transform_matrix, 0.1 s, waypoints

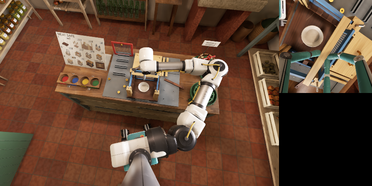R 522 -161 205, 15 -5 -99, 93 -34 16, 13, tips 0 -20 198, 4 8 196, -5 8 196. Base. Camera 52 -19 1077, 35 -7 -93, -21 -98 0
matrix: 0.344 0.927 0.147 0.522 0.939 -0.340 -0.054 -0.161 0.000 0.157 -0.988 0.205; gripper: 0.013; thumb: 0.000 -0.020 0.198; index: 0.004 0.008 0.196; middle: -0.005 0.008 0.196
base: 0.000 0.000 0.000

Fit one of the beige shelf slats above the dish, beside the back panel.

matrix: 0.332 0.931 0.155 0.524 0.943 -0.326 -0.061 -0.163 -0.006 0.166 -0.986 0.175; gripper: 0.000; thumb: 0.000 -0.006 0.194; index: -0.003 -0.001 0.192; middle: 0.003 -0.002 0.192
